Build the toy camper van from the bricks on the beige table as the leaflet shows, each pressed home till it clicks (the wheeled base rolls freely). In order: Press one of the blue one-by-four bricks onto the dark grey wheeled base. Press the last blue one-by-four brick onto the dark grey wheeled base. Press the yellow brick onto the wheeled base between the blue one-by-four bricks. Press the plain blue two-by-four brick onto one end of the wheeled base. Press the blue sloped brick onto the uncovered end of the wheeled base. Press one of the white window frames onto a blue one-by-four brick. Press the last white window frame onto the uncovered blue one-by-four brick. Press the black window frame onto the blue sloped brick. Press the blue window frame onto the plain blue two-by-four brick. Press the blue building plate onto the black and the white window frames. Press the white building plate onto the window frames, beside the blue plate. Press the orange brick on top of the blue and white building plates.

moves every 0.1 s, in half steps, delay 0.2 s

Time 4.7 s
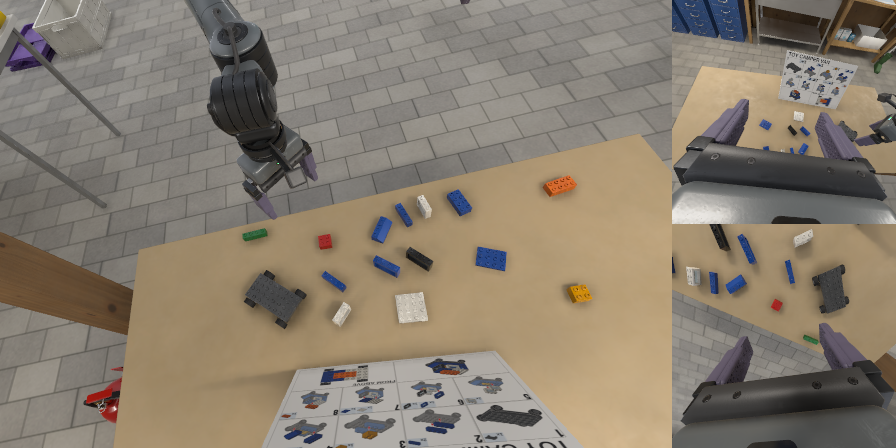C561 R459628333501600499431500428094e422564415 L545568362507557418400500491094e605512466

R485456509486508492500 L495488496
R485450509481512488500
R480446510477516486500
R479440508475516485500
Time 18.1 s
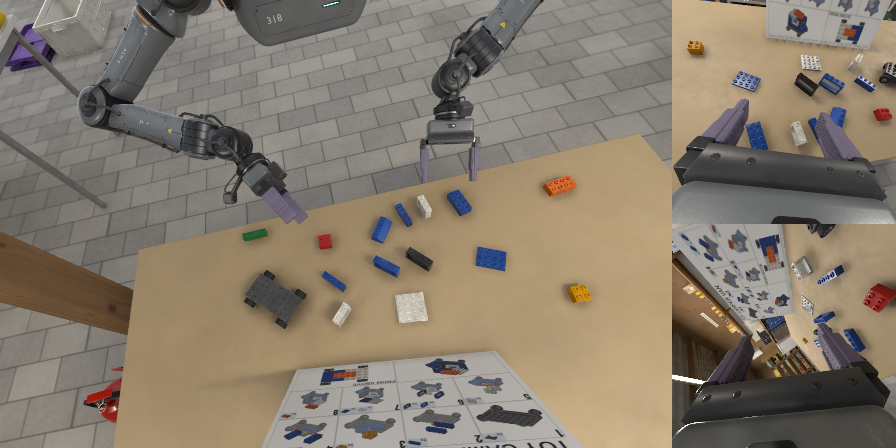C561 R454654334560538430492590543090e338625407 L538667360493559419400500508094e605611464

R414524484466478560500e467442522
R412520485469478558500e471446525
R413516487472478554500e473452528
R415514490476480549500e477454528
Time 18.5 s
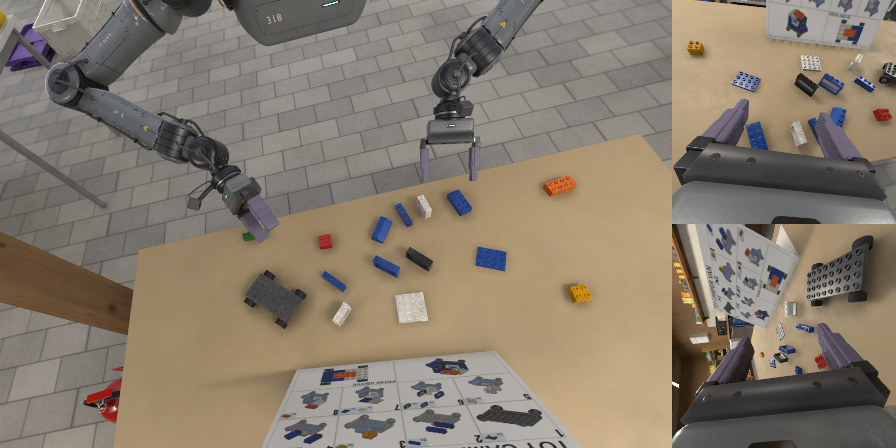C561 R436660330553546429443582511090e330612411 L539667360493559419400500508094e605611464

R419512493479482547500
R420508495480484545500
R424506497483486541500
R429506498485486537500
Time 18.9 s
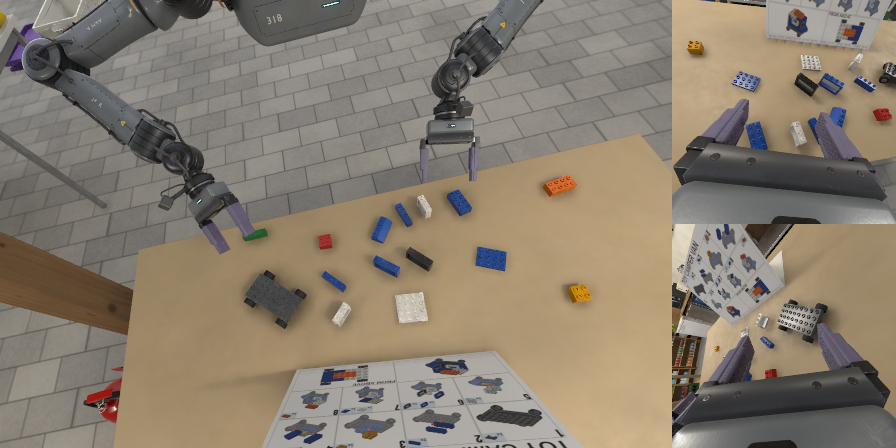C561 R416663328545552427416553486090e324602418 L538667360493559419400500508094e605611464

R436504501487488533500
R443502502490490529500
R450502502492490526500
R455502503495492522500
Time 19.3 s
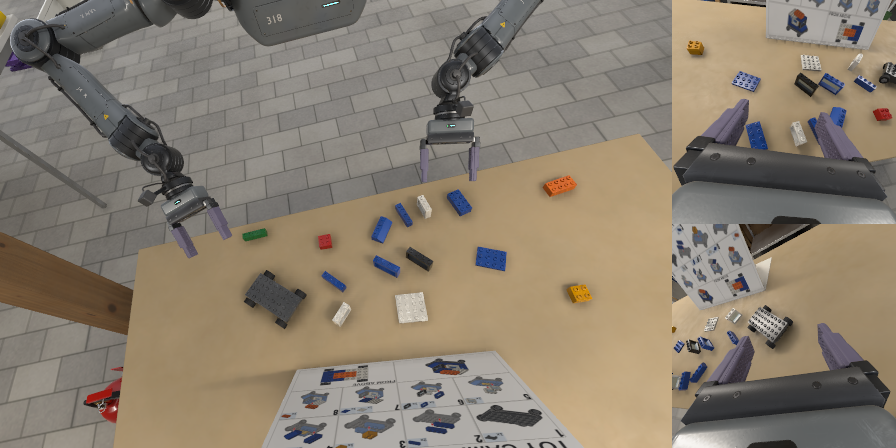C561 R400664327537555425407525472090e321595425 L538667360493559419400500508094e605611464

R463502504495494519500
R470500504495494515500
R478500502497496511500
R485500502498498508500
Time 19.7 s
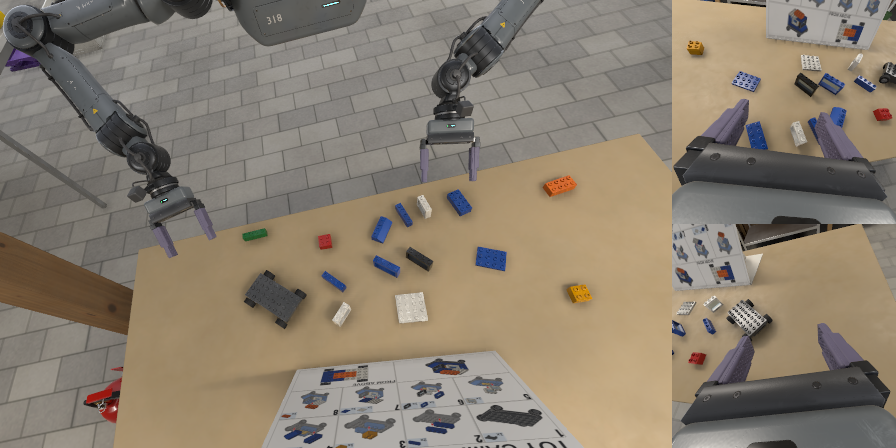C561 R391665328532557424406508466090e319591429 L538667360493559419400500508094e605611464

R493500500
hold
R500500500
hold
